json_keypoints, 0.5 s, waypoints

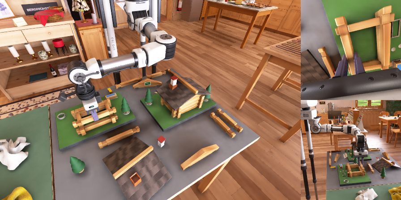R 671 -345 884, 0 0 -100, -99 -15 0, 17. Base. Camera 1160 -268 1372, -69 26 -67, 35 94 0
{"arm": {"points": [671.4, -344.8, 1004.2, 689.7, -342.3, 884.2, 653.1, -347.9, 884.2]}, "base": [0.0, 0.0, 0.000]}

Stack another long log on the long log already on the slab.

{"arm": {"points": [671.3, -343.7, 982.1, 681.1, -342.5, 862.1, 661.3, -345.5, 862.1]}}
